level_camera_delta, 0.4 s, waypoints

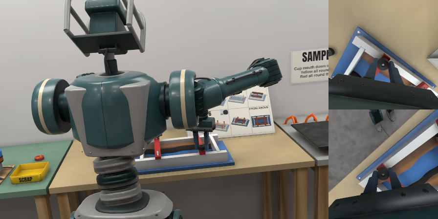R 101 567 1451, 0 100 1, -91 0 41, 30. L -89 563 1647, 0 100 0, 89 0 45, 31. Base. Camera 1550, -2 26 96, 100 9 0

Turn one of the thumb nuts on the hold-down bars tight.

R499500500499605501470 L500503500500602500469 B500500500
